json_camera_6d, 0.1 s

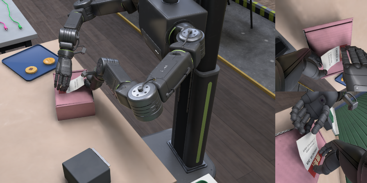R -307 -24 1477, -33 80 49, 24 58 -78, 38, tips 13 14 104, 18 65 105, 3 65 105, -10 65 103, -23 66 92. L -221 -54 1476, -67 -30 68, -15 -85 -51, 14, tips 13 -26 105, 18 -52 105, 3 -53 106, -11 -53 102, -23 -54 92. Base. Camera 986, 0 -78 -62
{"right": {"position": [-0.307, -0.024, 1.477], "rotation": [0.913, 0.140, 0.384, 0.240, 0.579, -0.779], "gripper": 0.038, "thumb": [0.013, 0.014, 0.104], "index": [0.018, 0.065, 0.105], "middle": [0.003, 0.065, 0.105], "ring": [-0.010, 0.065, 0.103], "little": [-0.023, 0.066, 0.092]}, "left": {"position": [-0.221, -0.054, 1.476], "rotation": [-0.729, 0.441, -0.524, -0.145, -0.847, -0.511], "gripper": 0.014, "thumb": [0.013, -0.026, 0.105], "index": [0.018, -0.052, 0.105], "middle": [0.003, -0.053, 0.106], "ring": [-0.011, -0.053, 0.102], "little": [-0.023, -0.054, 0.092]}, "base": [0.000, 0.000, 0.000]}

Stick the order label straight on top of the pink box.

{"right": {"position": [-0.308, -0.019, 1.482], "rotation": [0.914, 0.134, 0.383, 0.240, 0.583, -0.776], "gripper": 0.038, "thumb": [0.017, 0.015, 0.105], "index": [0.018, 0.065, 0.106], "middle": [0.003, 0.065, 0.105], "ring": [-0.010, 0.065, 0.102], "little": [-0.023, 0.066, 0.092]}, "left": {"position": [-0.218, -0.055, 1.476], "rotation": [-0.728, 0.443, -0.523, -0.147, -0.846, -0.512], "gripper": 0.014, "thumb": [0.013, -0.026, 0.105], "index": [0.018, -0.053, 0.105], "middle": [0.003, -0.053, 0.105], "ring": [-0.011, -0.053, 0.102], "little": [-0.023, -0.055, 0.092]}, "base": [0.000, 0.000, 0.000]}
